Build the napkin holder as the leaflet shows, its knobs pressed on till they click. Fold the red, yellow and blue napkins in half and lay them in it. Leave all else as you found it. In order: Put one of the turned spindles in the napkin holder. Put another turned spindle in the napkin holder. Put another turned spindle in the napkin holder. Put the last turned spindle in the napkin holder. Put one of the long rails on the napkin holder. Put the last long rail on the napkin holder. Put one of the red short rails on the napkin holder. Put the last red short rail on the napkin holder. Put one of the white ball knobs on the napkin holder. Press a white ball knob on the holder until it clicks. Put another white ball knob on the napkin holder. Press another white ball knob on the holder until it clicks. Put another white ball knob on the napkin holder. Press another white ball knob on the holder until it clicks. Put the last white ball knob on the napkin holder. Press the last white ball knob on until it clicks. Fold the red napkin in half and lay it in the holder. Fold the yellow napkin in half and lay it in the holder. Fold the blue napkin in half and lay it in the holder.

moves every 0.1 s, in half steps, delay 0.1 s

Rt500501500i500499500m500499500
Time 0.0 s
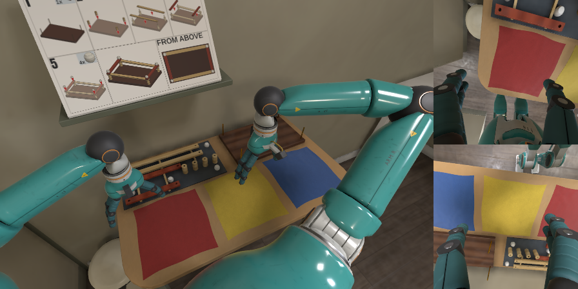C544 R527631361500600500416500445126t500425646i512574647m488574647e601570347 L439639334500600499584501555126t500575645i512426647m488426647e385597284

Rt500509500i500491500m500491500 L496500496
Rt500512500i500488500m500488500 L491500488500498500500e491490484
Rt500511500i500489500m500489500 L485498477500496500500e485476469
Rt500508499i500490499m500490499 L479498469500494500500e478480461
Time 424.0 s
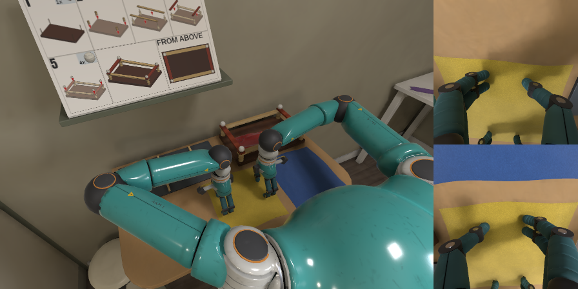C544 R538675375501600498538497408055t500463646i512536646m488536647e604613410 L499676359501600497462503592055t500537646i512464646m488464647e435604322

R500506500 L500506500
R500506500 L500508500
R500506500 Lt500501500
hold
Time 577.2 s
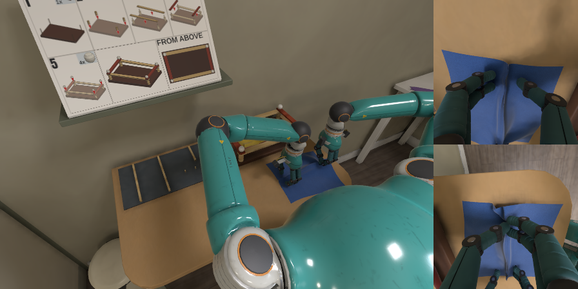C544 R601669401501600498538497408000t500498643i512510645m488508645e672597388 L563677387500600501462499592036t500527646i512475646m488474646e493599367

hold
Li500498501
Lt500495500i500503501m500503501
Lt500494500i500504501m500509501
Lm500504500
Lt500493500i500505500m500506500
Li500506500m500500499
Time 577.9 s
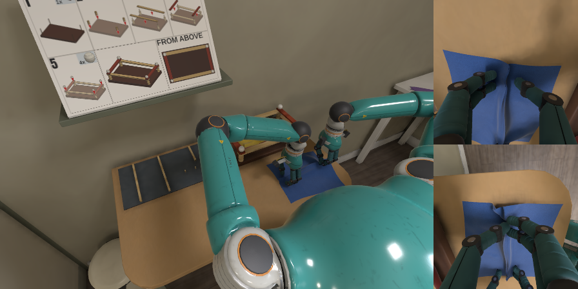C544 R601669401501600498538497408000t500498643i512510645m488508645e672597388 L563677386500600500462500593028t500522646i512477647m488477647e493599367

L500508502502500502500i500503500
Lt500493498i500506499m500504499
Lt500489496i500510497m500509498
Lt500486494i500513496m500512497
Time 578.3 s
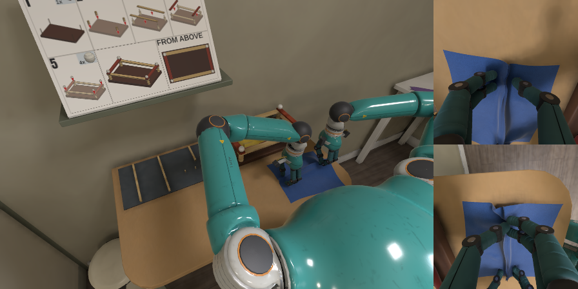C544 R601669401501600498538497408000t500498643i512510645m488508645e672597388 L563677386499600501462499593021t500517646i512478647m488479646e494599367

L498506504m500510498
Lt500494498i500509498
Lt500500501i500503500m500502500
Lt500503502i500500501m500499501
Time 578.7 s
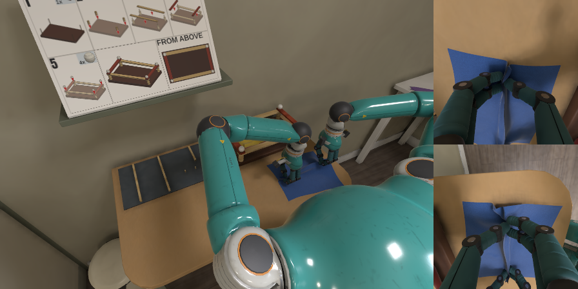C544 R601669402501600498538497408000t500498643i512510645m488508645e672597388 L563678387500600501462499593000t500505641i512489644m488489644e494599367

Lt500504502
Lt500504502i500498501m500498501
Lt500503502i500497502
Lt500503502m500497502
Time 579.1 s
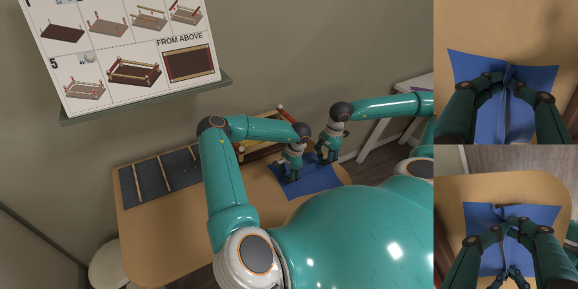C544 R601669402501600498538497408000t500498643i512510645m488508645e672597388 L563678387500600501462499592004t500509644i512489645m488488645e494599367

Lt500502501m500498501
Lt500497499i500501500m500502500
Lt500492497i500505499m500506499
Lt500491496i500506498m500507498
Lt500493497i500506498
Lt500494497i500506498m500506498
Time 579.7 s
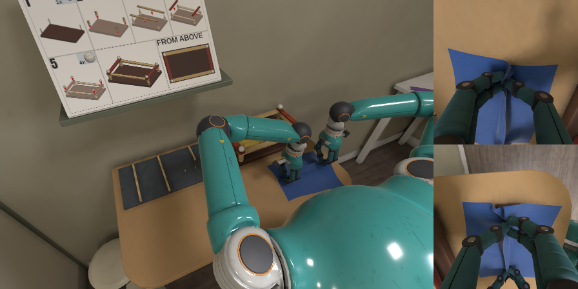C544 R601669401501600498538497408000t500498643i512510645m488508645e672597388 L563678386500600501462499592000t500505642i512490645m488491645e494599367

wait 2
L500498500
L500492500
L500488500
L500488498
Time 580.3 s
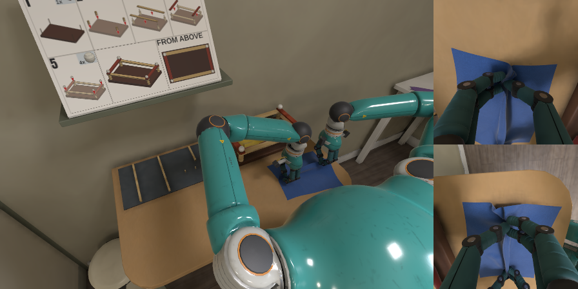C544 R601669402501600498538497408000t500498643i512510645m488508645e672597388 L563677386499600501462499592000t500505642i512492644m488492645e493598367

L502488498
L502488498
L500488498
L500488498
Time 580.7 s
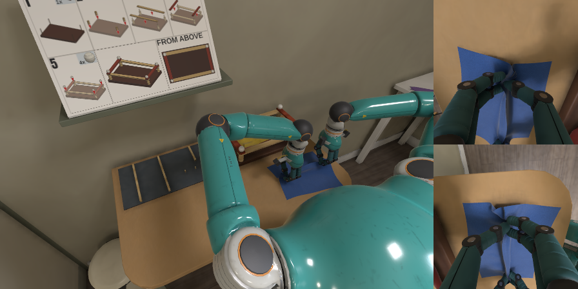C544 R601669402501600498538497408000t500498643i512510645m488508645e672597388 L563674386499600501462499592000t500505642i512492644m488492645e493597366

hold
L502498500
hold
hold
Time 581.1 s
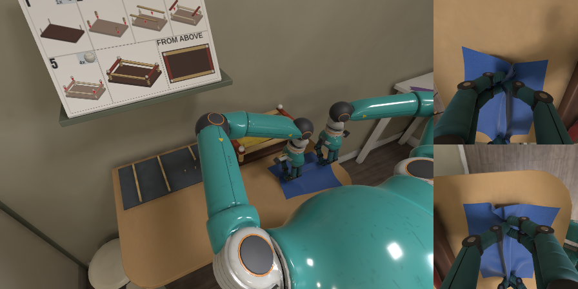C544 R601669402501600498538497408000t500498643i512510645m488508645e672597388 L563673386499600501462499592000t500505642i512492644m488492645e493596366

hold
Rt500505497i500494497m500496498
R500500498t500496500i500500499m500503500
R500502498502500502500t500484502i500509501m500511502
R500502498t500479503i500512502m500514502
R502500498
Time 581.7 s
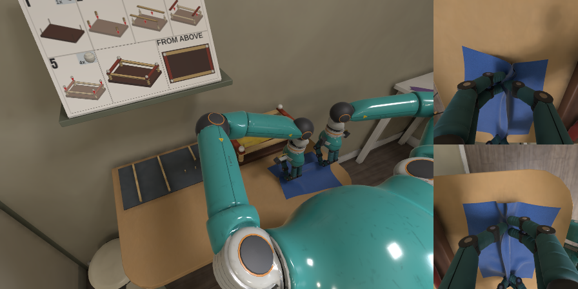C544 R601670401500600498538498408006t500490644i512513645m488513645e673597388 L563673386499600501462499592000t500505642i512492644m488492645e493596366

R502500498
R502502498502500500500i500503500
hold
hold
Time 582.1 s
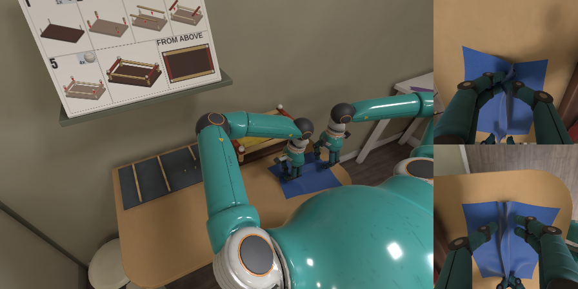C544 R601670401500600499538499408028t500477646i512522647m488522647e673597387 L563673386499600501462499592000t500505642i512492644m488492645e493596366

R500500498
R500500498502500500500
hold
hold
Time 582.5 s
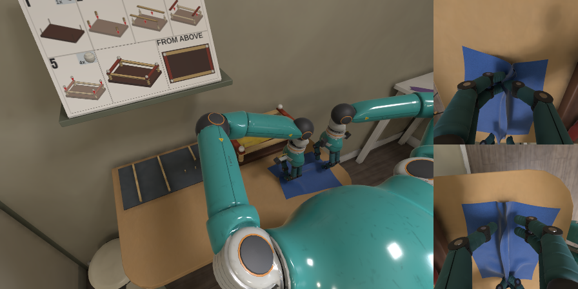C544 R601670401500600500538500408028t500477646i512522647m488522647e673597387 L563673386499600501462499592000t500505642i512492644m488492645e493596366

R500508498
R500514498
R500516498
R502516498
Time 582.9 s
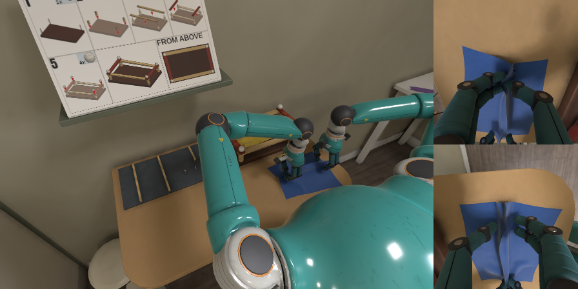C544 R601672400500600500538500408028t500477646i512522647m488522647e673598388 L563673386499600501462499592000t500505642i512492644m488492645e493596366

R502516498
R502514498
R500508498
hold
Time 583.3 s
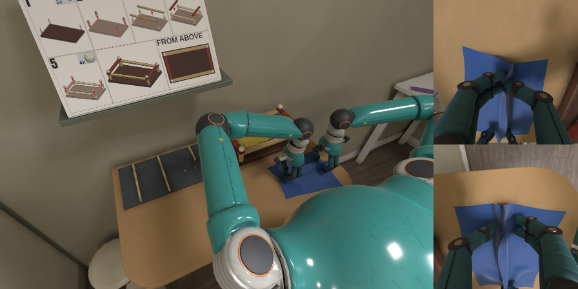C544 R602675400500600500538500408028t500477646i512522647m488522647e673599388 L563673386499600501462499592000t500505642i512492644m488492645e493596366

R500500500
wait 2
Rt500506500i500495500m500495500
R500502502
R498502504i500495500m500495500
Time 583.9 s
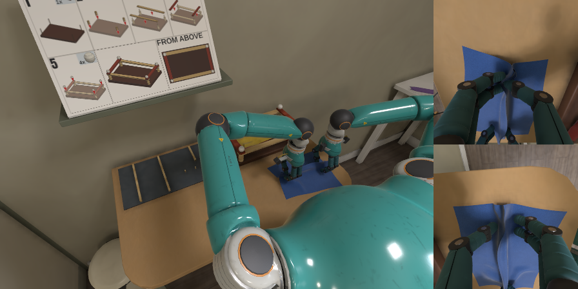C544 R602675400500600500538500408021t500481646i512519647m488519647e673599388 L563673386499600501462499592000t500505642i512492644m488492645e493596366

Rt500506500i500495500m500495500
R498500502t500506500i500495500m500495500
Rt500506500i500495500m500495500
R498500502t500506500i500494500m500495500
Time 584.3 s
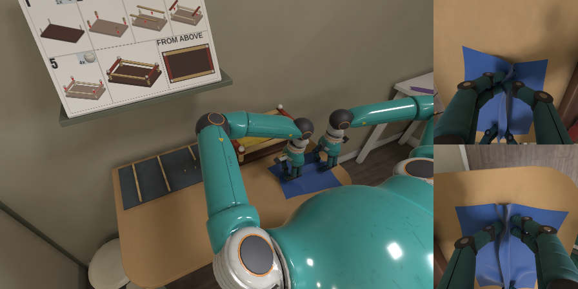C544 R601675401500600500538500408011t500486646i512514647m488515647e673599388 L563673386499600501462499592000t500505642i512492644m488492645e493596366

R500502504t500506500i500494500m500495500
R500502502t500506500i500494500m500495500
R500500500t500506500i500494500m500495500
Rt500506500i500494500m500495500
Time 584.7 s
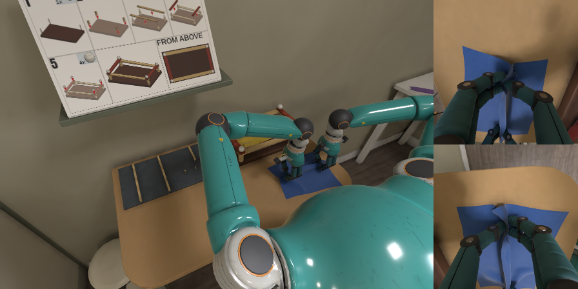C544 R601676401500600500538500408000t500493646i512508647m488509647e673600388 L563673386499600501462499592000t500505642i512492644m488492645e493596366

Ri500494500m500494500
Ri500493499m500494499
Rt500503498m500493499
Rt500510496i500492496m500494497
Rt500515493i500489494m500490495
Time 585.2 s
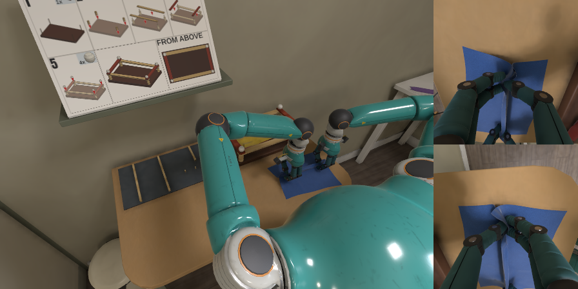C544 R601675401500600500538500408000t500494647i512506648m488506648e673599388 L563673386499600501462499592000t500505642i512492644m488492645e493596366

Rt500519491i500486493m500488494
hold
Lt500494498
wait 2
Lt500493497i500505498m500506498
L500498500i500506498
R500492502 L500494500
R498484502 L500488498500498500500
R498476502500498500500 L500482498
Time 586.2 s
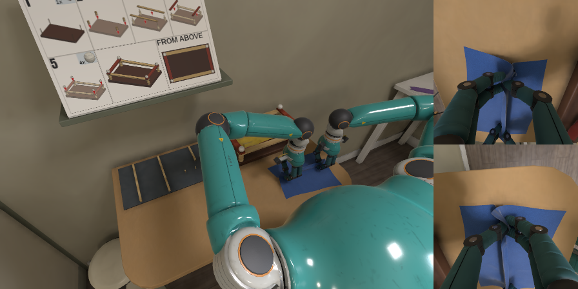C544 R601674401500600500538500408000t500495647i512506648m488506648e673599388 L564672386499600501462499592000t500505643i512492645m488491645e493596366

R498472504 L500478500498498498500
R498470504500498500500 L500478500
R498470504 L500478498500498500500
R500470504500498500500 L500476498500498500500
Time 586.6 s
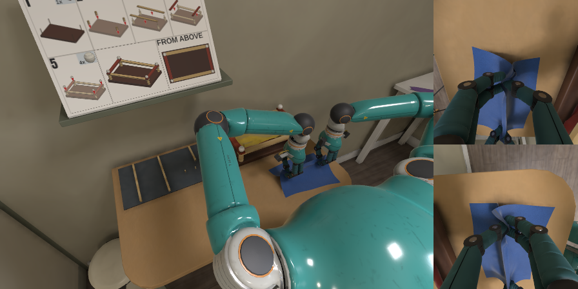C544 R601668402500600500540500408000t500495647i512506648m488506648e673597388 L564668386500600500461500592000t500505643i512492645m488491645e493593365

R498468504 L500474500
R498464502 L500472500
R498462502e498482496 L500468500
R500462502 L500466500
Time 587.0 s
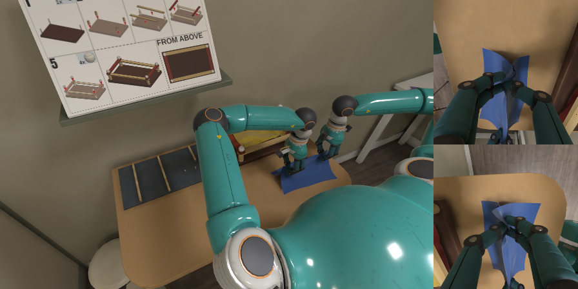C544 R600661402500600501540500409000t500495647i512506648m488506648e673594387 L564662386500600500460500592000t500505643i512492645m488491645e492590365

R498464502 L500466500
R498464502 L500464502
R498464502 L500464502
R498466504 L496466504
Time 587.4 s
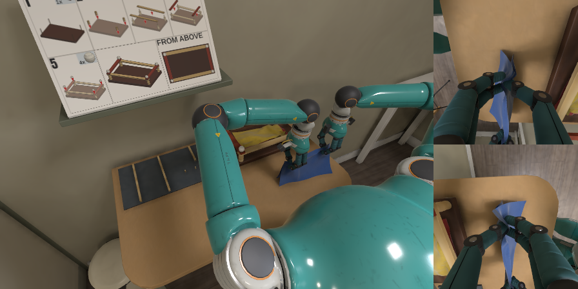C544 R600654403500600501541500409000t500495647i512506648m488506648e673592386 L564655386500600500460500592000t500505643i512492645m488491645e492587364

R494466506 L494466506
R490466510 L490464508
R486464512502500502500 L486464512502500502500e494476490
R484464516504500502500 L484464516504500502500e494472488
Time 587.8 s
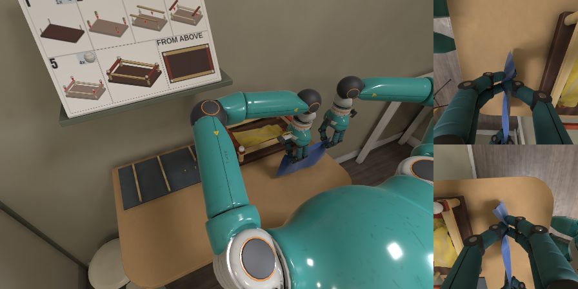C544 R599645404500600501541501409000t500495647i512506648m488506648e671590387 L562646387500600500460500592000t500505643i512492645m488491645e491582362

R482464518504500502500 L482464518504500502500e494478490
R480466519504500502500 L480466519504500502500
R481468521504500502500 L481466521504500502500
R479470523504500502500 L479470521506500502500
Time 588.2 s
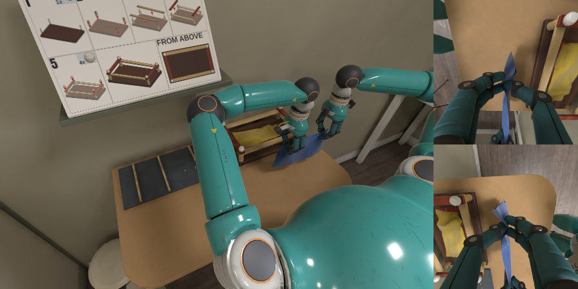C544 R595638408498600504541504409000t500495647i512506648m488506648e668589390 L558639391499600504460496591000t500505643i512492645m488491645e489578360

R477474523506500502500 L477474523506500504500
R473480525510500504500 L473478525508498504500
R471484525510500504500 L471482525510500504500
R473486525508500504500 L473486523508500504500
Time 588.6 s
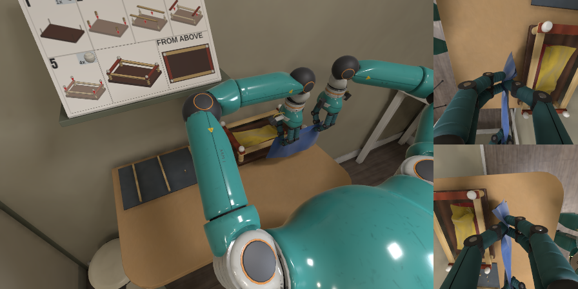C544 R589632413496600509540510409000t500495647i512506648m488506648e663589394 L552633397496600509459490591000t500505643i512492645m488491645e487576358

R477488521508500504500 L477490521506500504500
R484492516 L482492516506500504500
R490494510504500502500 L488494510506500502500
R494496506 L494496506
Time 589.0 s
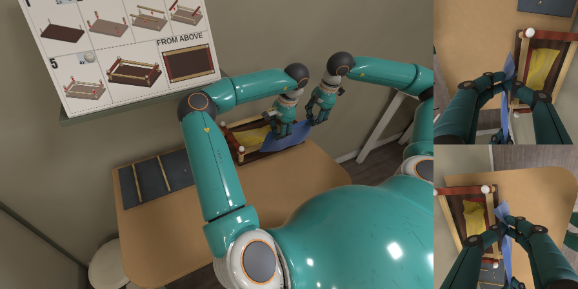C544 R585630418494599513540515410000t500495647i512506648m488506648e660588395 L548631401494599514460485590000t500505643i512492645m488491645e485575357

hold
hold
hold
hold
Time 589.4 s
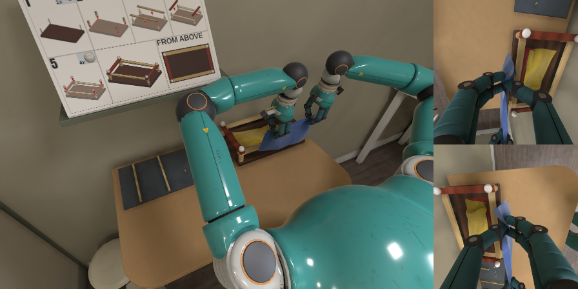C544 R584630418494599514540516410000t500495647i512506648m488506648e659588396 L547631401494599515460484590000t500505643i512492645m488491645e485575357

hold
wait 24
R496500504502500500500 L496500504
R492498508504500502500 L492498508502500502500
R488496514504500502500e494494502 L488496514506500504500
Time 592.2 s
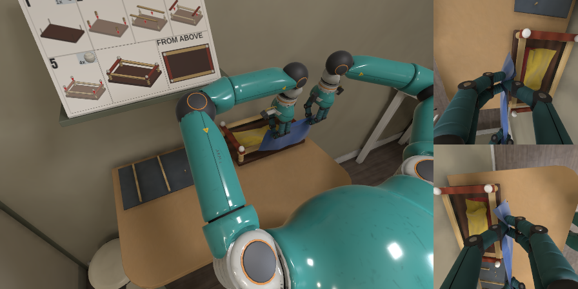C544 R584630418494599515540516410000t500495647i512506648m488506648e659588396 L547631401494599515460484590000t500505643i512492645m488491645e485575357

R484496518506500502500 L484494518508500504500
R481494523508500504500 L481494523508500504500
R479494527510500504500 L479494527508500504500
R479494531510500504500 L479494531510500504500
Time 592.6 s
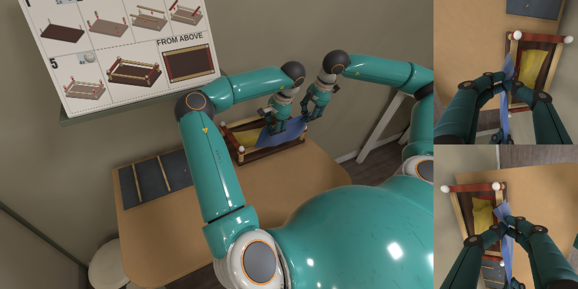C544 R581629422492598519540521411000t500495647i512506648m488506648e657588397 L544630405491598519461479589000t500505643i512492645m488491645e484574356

R481496531512500506500 L479496531512500504500
R481498531514500506500 L479498531512500506500
R483498532514500506500 L481498531512500506500
R483500534512500506500 L483498532514500506500
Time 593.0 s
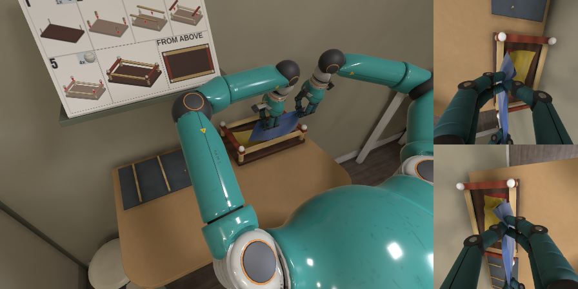C544 R575628430488595529539531413000t500495647i512506648m488506648e654589399 L539629413488595528462469587000t500505643i512492645m488491645e483574356

R485502534510500506500 L483500534512500506500
R485502532510500504500 L485502534510500506500
R485504532512500504500 L485504534510500504500
R485504534512500506500 L485504532512500504500m500507497
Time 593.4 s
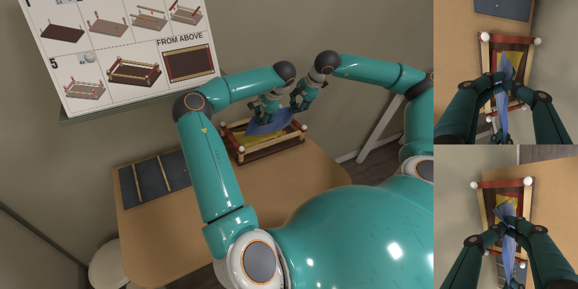C544 R572628437484592536538539416000t500495647i512506648m488506648e652590400 L535629421484592536463461584000t500505643i512492645m488491645e483575356

R487506534510500506500 L485506532512498504500
R487508532510500504500e492502504 L485508532510500504500
R487510532510500504500 L485510534510500506500
R485510532510500504500 L485510532510500506500
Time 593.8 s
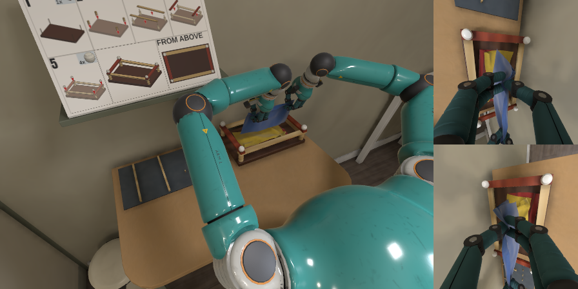C544 R568629445481588543536547419000t500495647i512506648m488506648e650591401 L532630428481588543464453581000t500505643i512492645m488491645e483576357

R487514532510500504500 L487512532508500504500
R487516532510500504500 L485516532508500504500
R487516532508500504500 L485518530510500504500
R489520528508500504500 L487520526508500504500
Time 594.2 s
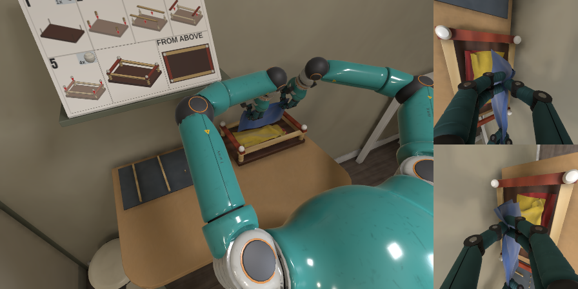C544 R565632452479585549535553423000t500495647i512506648m488506648e648594403 L528633435478585549466447577000t500505643i512492645m488491645e484579359

R491522524508500504500 L489522524508500502500
R493524520506500502500 L491522520506500502500e502508504
R494522516504500502500 L492522516504500502500
R496518512 L494516512
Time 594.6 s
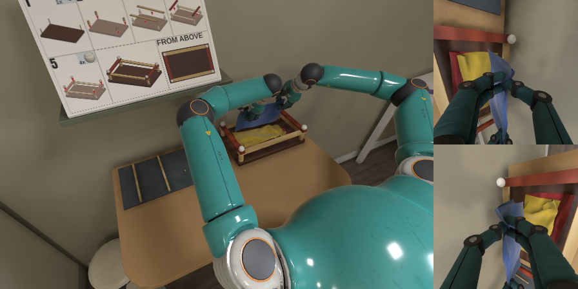C544 R563637457477582553533557425000t500495647i512506648m488506648e647597404 L526638440477582553467442575000t500505643i512492645m488491645e484582360

R496512508502500502500 L496512508502500500500
R498506504
L500502500
hold
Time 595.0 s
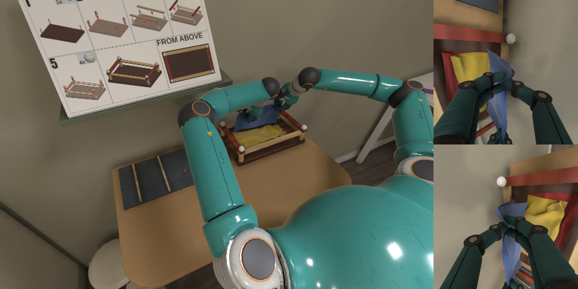C544 R562639459476581554533559426000t500495647i512506648m488506648e647598404 L525640442477581554467441574000t500505643i512492645m488491645e484583360

hold
hold
hold
R500504502502500500500 L500506502502500502500
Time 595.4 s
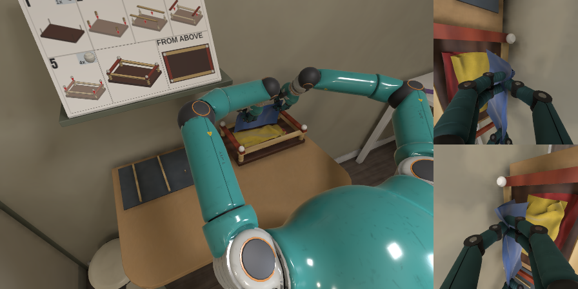C544 R562639459476581554533559426000t500495647i512506648m488506648e647598404 L526640442477581554467441574000t500505643i512492645m488491645e484583360

R500506504 L498512504
R500508504504500502500 L498514504502500502500
R498506506 L498512504504500502500
R498506506504500502500 L500512506504500502500
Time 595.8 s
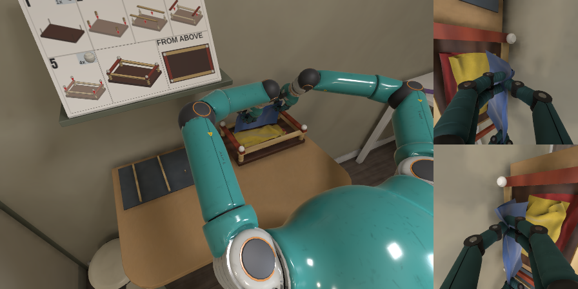C544 R562640460475580555532561427000t500495647i512506648m488506648e647599404 L525642443476580555468440573000t500505643i512492645m488491645e484584361

R498504508 L498512508504500502500
R498502508504500502500 L496510508
R498502508504500502500 L498508508504500500500
R498502508504500502500 L496504510504500502500
